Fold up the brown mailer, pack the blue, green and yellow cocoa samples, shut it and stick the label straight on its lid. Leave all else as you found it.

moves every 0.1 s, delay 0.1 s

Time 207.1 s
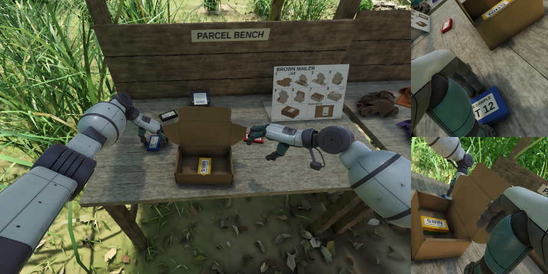C546 R550646372467591525427459554072t521512654i530604655m506604655e642616248 L432689419500600500400500503072t521488653i530396655m505396655e409606318 E500546

hold
L500499500i500501500m500502500
Lt500496500i500505500m500505500
Lt500492500i500508500m500508500
Lt500489500i500510500m500510500
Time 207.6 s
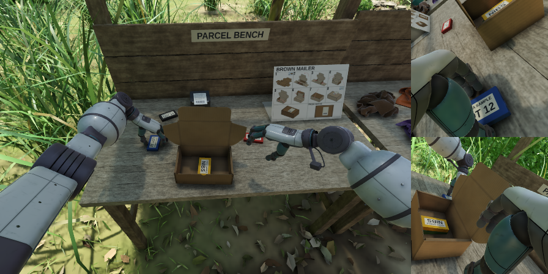C546 R550646372467591525427459554072t521512654i530604655m506604655e642616248 L432689419500600500400500503067t521487653i530399655m505399655e409606318 E500546

Lt500489500i500511500m500511500
Lt500490500i500511500m500512500
Lt500500499i500501500m500501500
Lt500495499i500502499m500500499
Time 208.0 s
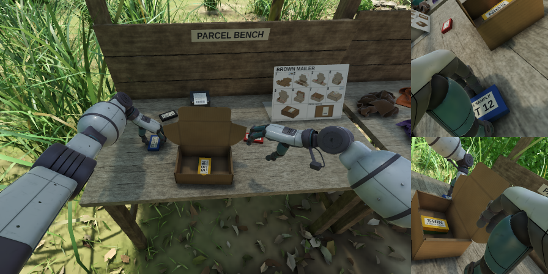C546 R550646372467591525427459554072t521512654i530604655m506604655e642616248 L432689419500600500400500503052t521480654i530408655m505409656e409606318 E500546

Lt501489498i500503499m501500498
Lt501487499i500506499m501503499
Lt501487499i500508499m500505499
Li500509499m500506499
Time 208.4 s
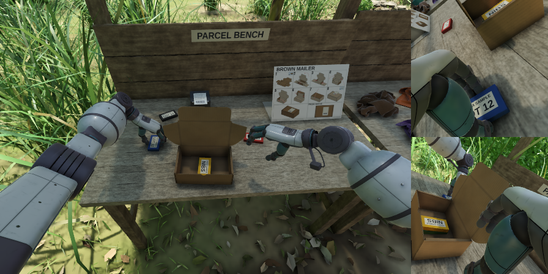C546 R550646372467591525427459554072t521512654i530604655m506604655e642616248 L432689419500600500400500503051t521478653i530407655m506407655e409606318 E500546

hold
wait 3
L500499500
L500489500
L499475500
